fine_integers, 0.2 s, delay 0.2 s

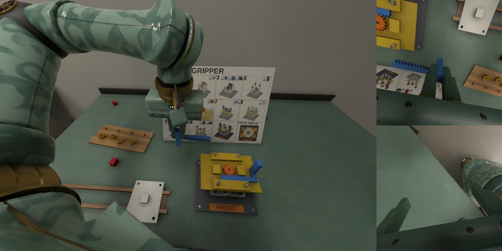R 387 -350 198, 1 0 -100, -100 5 -1, 110. L 363 166 191, 0 1 -100, -39 92 1, 11. Base. Head 29 46. Camera 185 39 445, 61 33 -72, 48 -88 0
38695,-35009,19763,-21632,22722,-62,11000,36301,16647,19144,-6286,30746,201,1076,0,0,0,4990,7992

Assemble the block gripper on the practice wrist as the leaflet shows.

38676,-35018,19772,-21622,22714,-48,11000,35538,8142,17810,-6782,30671,4,0,8,5,2,4976,8001
